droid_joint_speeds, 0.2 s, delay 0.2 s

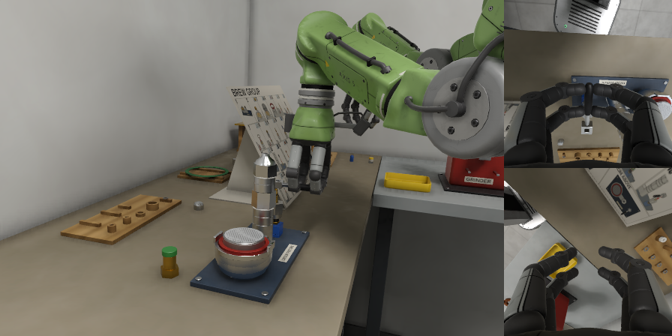R joints 35 -19 76 61 107 163 98, 404 -424 170, 0 0 -100, 90 -43 0, 31, tips 18 -23 146, 18 24 147, -18 24 147, -18 -24 147. L joints -28 -49 61 100 118 147 75, 294 91 94, 1 3 -100, -29 96 3, 7, tips 19 12 129, 18 -10 129, -18 -11 129, -18 11 130. Torso joints 796. Base. Camera -9 682 287, 57 -79 -22, -81 -59 3

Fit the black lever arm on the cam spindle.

[0.00, 0.00, 0.00, 0.00, 0.00, 0.00, 0.00, 0.75, 0.000, 0.000, 0.000, 0.000, 0.000, 0.000, 0.000, 0.000, 0.000, 0.000, 0.000, 0.000, 0.00, 0.08, -0.17, 0.03, 0.10, -0.13, 0.11, 1.00, 0.000, 0.000, 0.000, 0.000, 0.000, 0.000, 0.000, 0.000, 0.000, 0.000, 0.000, 0.000, 0.000, 0.000, 0.000, 0.00]
